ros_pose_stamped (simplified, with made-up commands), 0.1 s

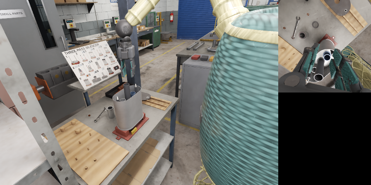R 582 -302 315, 1 2 -100, -98 -17 -1, 39. Base. Camera 240 414 627, 32 -81 -49, -94 -33 -7
pose: {position: {x: 0.5823, y: -0.3019, z: 0.3149}, orientation: {x: -0.766, y: 0.643, z: 0.003, w: 0.011}}
gripper: {position: 0.0387}
base: {forward: 0.0000, left: 0.0000, turn_left: 0.000}

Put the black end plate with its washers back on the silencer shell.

pose: {position: {x: 0.5871, y: -0.3635, z: 0.2902}, orientation: {x: -0.837, y: 0.547, z: 0.000, w: 0.007}}
